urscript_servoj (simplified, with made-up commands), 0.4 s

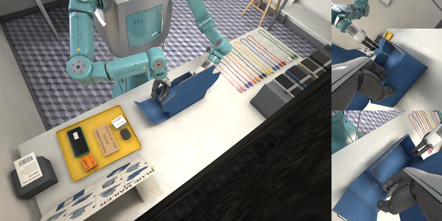R joints 74 32 -73 108 63 -90 -23, 470 -140 114, 19 -52 -84, 6 85 -52, 27, tips 15 29 125, 23 79 128, 4 64 126. L joints 31 26 -24 101 69 -74 -65, 486 113 57, 25 -18 -95, -1 98 -19, 3, tips 15 -36 124, 22 -54 125, 4 -55 127. Torso joints 266. Base. Camera 892 -429 890, -38 32 -87, 56 83 6
right: servoj([1.2971, 0.5662, -1.2666, 1.8825, 1.1002, -1.5750, -0.4076])
right: rq_move(182)
right: set_thumb([0.015, 0.029, 0.125])
right: set_index([0.023, 0.079, 0.128])
right: set_middle([0.004, 0.064, 0.126])
left: servoj([0.5404, 0.4553, -0.4130, 1.7594, 1.2100, -1.2873, -1.1278])
left: rq_move(247)
left: set_thumb([0.015, -0.036, 0.124])
left: set_index([0.022, -0.054, 0.125])
left: set_middle([0.004, -0.055, 0.127])
set_torso([0.266])
set_base([0.000, 0.000, 0.0000])

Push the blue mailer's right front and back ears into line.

right: servoj([1.0846, 0.9325, -1.0329, 1.9707, 1.4047, -1.1113, -0.6965])
right: rq_move(201)
right: set_index([0.021, 0.065, 0.126])
left: servoj([0.5411, 0.4560, -0.4121, 1.7638, 1.2098, -1.2888, -1.1232])
left: rq_move(255)
left: set_thumb([0.021, -0.064, 0.111])
left: set_index([0.019, -0.035, 0.115])
left: set_middle([0.004, -0.045, 0.122])
set_torso([0.264])
set_base([0.000, 0.000, 0.0001])
